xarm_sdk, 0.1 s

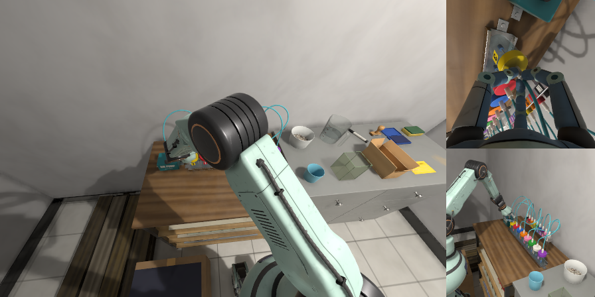R 555 313 921, 57 -8 -81, 80 -13 58, 6, tips 0 -13 146, 8 6 141, -9 6 141. Base. Head -6 50. Camera 43 200 1552, 64 -7 -76, -10 -99 0
arm.set_servo_cartesian([555.2, 312.8, 920.8, 144.6, -0.6, 81.0])
arm.set_gripper_position(39)
arm.move_thumb(0.0, -12.8, 146.4)
arm.move_index(8.2, 5.8, 141.2)
arm.move_middle(-9.4, 5.6, 141.1)
base.move(0.0, 0.0, 0.0)
head.move(-6.0, 50.0)

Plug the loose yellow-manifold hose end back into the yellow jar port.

arm.set_servo_cartesian([557.1, 316.3, 907.8, 145.1, -0.5, 81.1])
arm.set_gripper_position(62)
arm.move_thumb(0.0, -9.3, 144.6)
arm.move_index(-14.6, -4.6, 124.9)
arm.move_middle(15.2, -5.2, 125.0)
base.move(-0.1, -0.2, 0.0)
